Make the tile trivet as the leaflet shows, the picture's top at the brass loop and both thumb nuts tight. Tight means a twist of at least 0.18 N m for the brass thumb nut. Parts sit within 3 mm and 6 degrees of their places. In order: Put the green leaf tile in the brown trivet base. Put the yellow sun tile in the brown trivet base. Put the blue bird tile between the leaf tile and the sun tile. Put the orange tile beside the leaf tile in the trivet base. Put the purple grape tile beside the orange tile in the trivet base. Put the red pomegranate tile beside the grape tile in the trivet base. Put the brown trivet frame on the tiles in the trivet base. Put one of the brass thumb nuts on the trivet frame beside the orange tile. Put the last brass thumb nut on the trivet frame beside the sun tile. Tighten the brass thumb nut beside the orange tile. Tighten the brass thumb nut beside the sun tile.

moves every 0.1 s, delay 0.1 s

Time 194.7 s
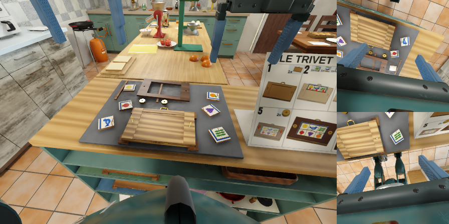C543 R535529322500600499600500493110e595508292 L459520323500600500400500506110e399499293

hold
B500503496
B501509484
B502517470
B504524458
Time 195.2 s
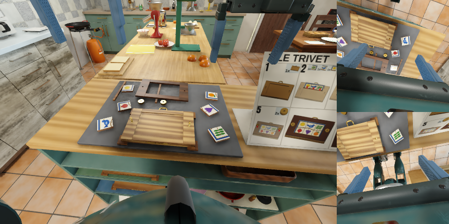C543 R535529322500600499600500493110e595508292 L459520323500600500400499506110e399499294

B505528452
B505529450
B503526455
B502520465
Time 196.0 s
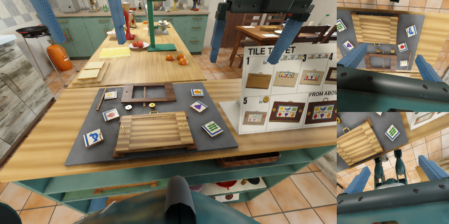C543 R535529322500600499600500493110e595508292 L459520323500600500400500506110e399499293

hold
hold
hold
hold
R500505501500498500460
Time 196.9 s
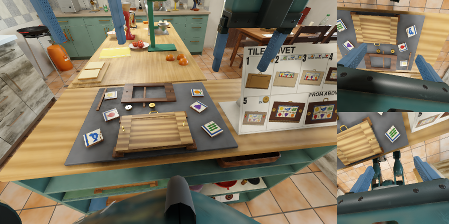C543 R536538324500600499600500503081e597508290 L459520323500600500400500506110e399499294

R502546510500483501500e509512499
R503549512500480501500e508521504
R502550512500479500500
R502550511501482500500
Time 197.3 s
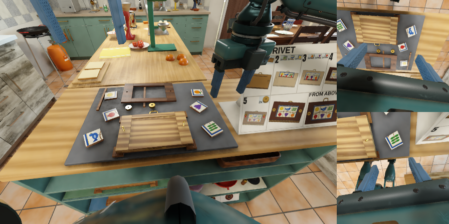C543 R537559329500600499595500531069e600516291 L459520323500600500400500506110e399499293

R501549509501486500500
R501548506501490500500
R501546504500493500500
R500538502500496501500
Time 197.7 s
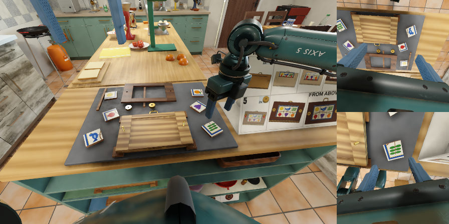C543 R537580331500600500588500547069e602527294 L459520323500600500400500506110e399499293

R500529501
R500517500
R500508500
hold
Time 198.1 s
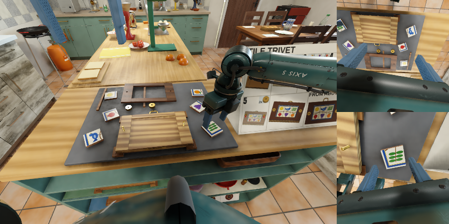C543 R537589332499600500588501548069e602531294 L459520323500600500400500506110e399499293

hold
hold
R501504501
R502509502
R501515502
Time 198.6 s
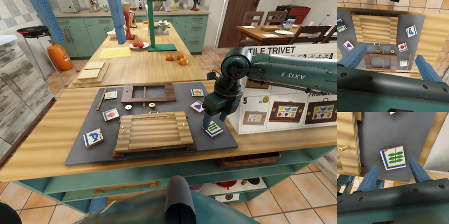C543 R538591332499600500588500548069e603532294 L459520323500600500400500506110e399499293

R500518501499499499500
R500515500
R500510500500500500479
hold
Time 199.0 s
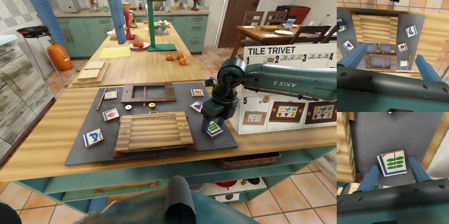C543 R538597332500600499587500549065e602535295 L459520323500600500400500506110e399499293

hold
hold
R500499500 L500500500500499500460
R500493500 L500500501500495500460e499495496
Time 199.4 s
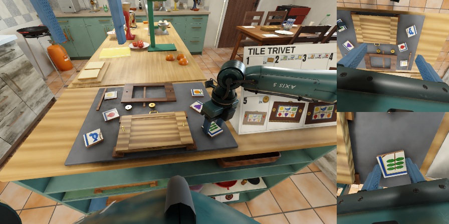C543 R538598332500600499587500548055e602535295 L459520323500600500400500505107e399499293

R500485500500501500500 L499500502500489500462e499489491
R499473500500505500490 L498500504500478500500e500482484
R498465500500510500500 L496500507500468500500e502479481
R495468500500520500500 L495499509500460500500e503482485
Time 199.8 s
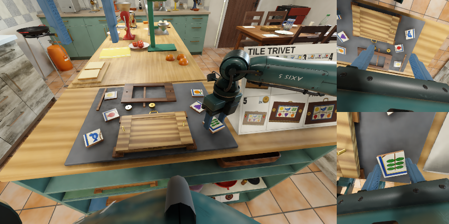C543 R537587332500600499591500542055e602530294 L458520325499600500403499475071e399492287

R492478501500531500500 L494499512500454500500e503488491
R489490502500540500500 L493500515500452500500e504492495
R487497502499546500500 L491501517500451500500e504494496
R485500502499548501500 L490504519500452501500e505495498
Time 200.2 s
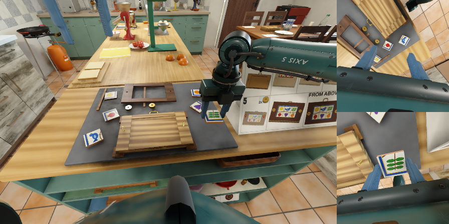C543 R533581333500600499599500487055e598526296 L455520331500600499443499418069e401488285

R481500503500549501500 L489507521500451501500e505496500
R478500504500549500500 L488511524501452500500e504499502
R476500504500549500500 L487516526501452500500
R474500504500549500500 L485521529500451500500
